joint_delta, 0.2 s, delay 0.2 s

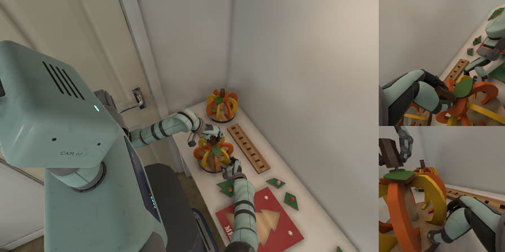R joints 38 7 -72 50 135 -17 -25, 387 131 30, -34 72 -61, 90 44 1, 27, tips 13 12 105, 12 67 105, 6 37 62. L joints -5 18 -14 129 38 -95 41, 357 194 167, 5 -2 -100, -98 17 -5, 20, tips 13 -22 105, 20 -54 106, 6 -55 105. Torso joints 416. Base. Camera 132 -233 936, 17 57 -80, 91 -41 -10

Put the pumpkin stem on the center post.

R497494504487499495493499t490502499i498501500m500500499 L497503497490492518494485t502482495i498511497m500508497 B500500500
